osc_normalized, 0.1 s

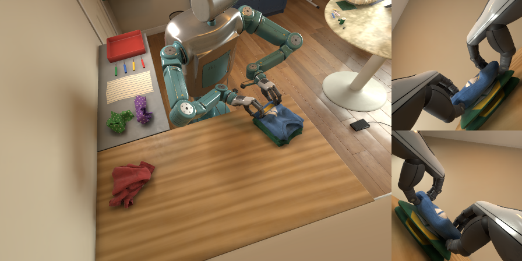R 541 -55 63, 77 14 -63, 61 17 78, 27, tips 14 26 124, 21 68 126, 4 68 125. L 542 59 60, 77 -13 -63, -61 17 -78, 12, tips 16 -38 121, 21 -63 124, 4 -66 124. Base. Camera 858 -570 818, -49 25 -83, 60 79 -12

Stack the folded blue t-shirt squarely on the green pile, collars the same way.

[0.000, 0.000, 0.000, 0.000, 0.000, 0.000, 0.24, 0.000, 0.000, 0.000, 0.000, 0.000, 0.000, 0.000, 0.000, 0.000, -0.002, 0.002, 0.005, 0.000, 0.000, 0.000, 0.99, 0.000, 0.022, 0.015, 0.005, -0.016, 0.007, 0.000, 0.000, 0.000, 0.000, 0.000, 0.000]
